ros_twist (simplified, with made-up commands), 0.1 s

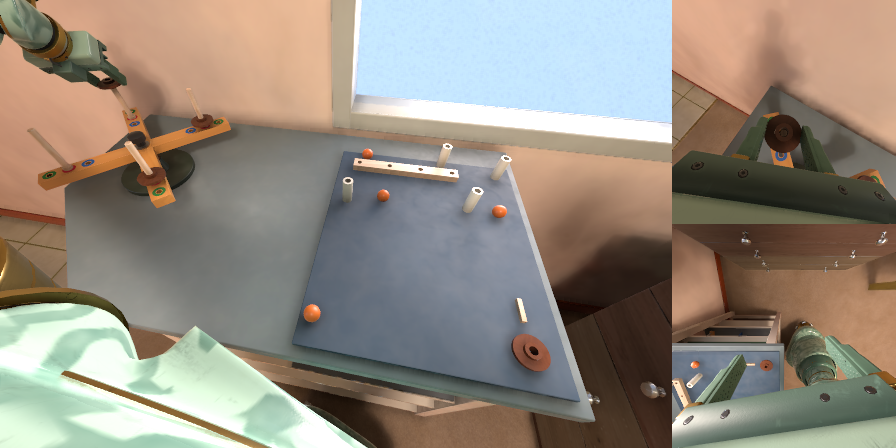R 390 -362 257, 0 0 -100, -84 -54 0, 110. L 448 783 169, 51 39 -77, 62 -79 1, 45. Base. Head 30 52. Camera 171 38 434, 53 31 -79, 50 -87 0

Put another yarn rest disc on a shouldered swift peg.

right_twist: {linear: {x: 0.000, y: 0.000, z: 0.000}, angular: {x: 0.00, y: 0.00, z: 0.00}}
right_gripper: {position: 0.110}
left_twist: {linear: {x: -0.004, y: 0.009, z: -0.081}, angular: {x: 0.00, y: 0.00, z: 0.00}}
left_gripper: {position: 0.037}
cmd_vel: {linear: {x: 0.000, y: 0.000}, angular: {z: 0.00}}
head: {pan: 0.00, tilt: 0.00}
